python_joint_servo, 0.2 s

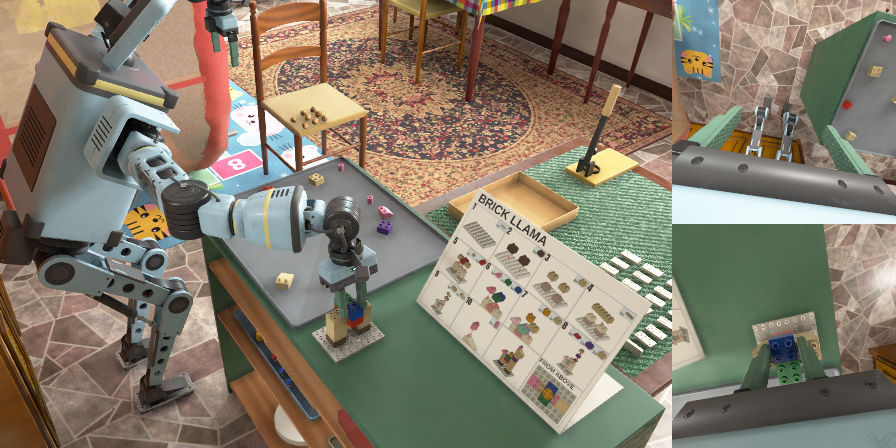R joints 84 98 -53 60 85 -86 53, 298 -833 104, 0 -19 -98, -100 -2 0, 36. L joints 156 14 -87 89 123 -101 79, 432 17 317, 0 0 -100, 0 -100 0, 110. Torso joints 333. Base. Camera -220 -1573 1036, 43 66 -62, 84 -54 0
right.servo_j([1.470, 1.711, -0.918, 1.040, 1.491, -1.493, 0.916])
right.gripper.move(0.036)
left.servo_j([2.717, 0.249, -1.511, 1.552, 2.145, -1.767, 1.379])
left.gripper.move(0.110)
torso.move(0.333)
base.move(0.000, 0.000, 0.000)

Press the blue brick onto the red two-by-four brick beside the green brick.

right.servo_j([1.470, 1.710, -0.912, 1.039, 1.487, -1.499, 0.916])
right.gripper.move(0.043)
